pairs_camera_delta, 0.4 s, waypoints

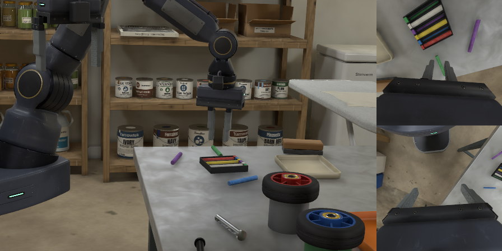R -223 -119 1177, -4 97 23, 73 -13 67, 110. L 75 24 1537, -4 97 23, -97 -10 23, 26. Camera 430, 4 -97 -23

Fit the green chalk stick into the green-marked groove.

R: position x=+0 y=+0 z=+0 rotation rx=+0.0 ry=+0.0 rz=-0.1 | L: position x=-2 y=+3 z=+34 rotation rx=+1.3 ry=-25.3 rz=-6.1
